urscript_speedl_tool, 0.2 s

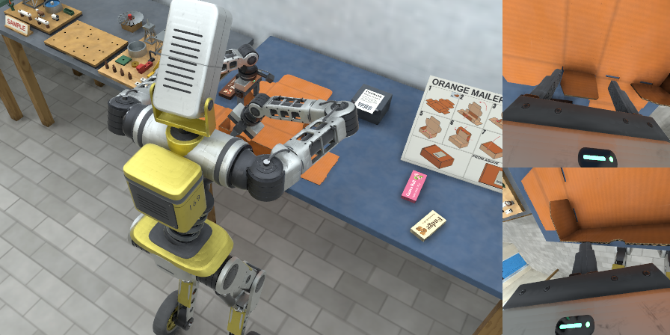R -72 1197 1208, -43 86 29, 72 51 -47, 0. L -25 1229 1410, 0 100 0, -56 0 -83, 88. Base. Camera 1285, -1 75 66, 100 1 0

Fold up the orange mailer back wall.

speedl(in_tool([0.000, 0.000, 0.000, 0.00, 0.00, 0.00]), a=5) # right
rq_move(255) # right
speedl(in_tool([-0.003, 0.051, -0.043, 0.00, 0.00, 0.00]), a=5) # left
rq_move(52) # left
set_base([0.000, 0.000, 0.00])
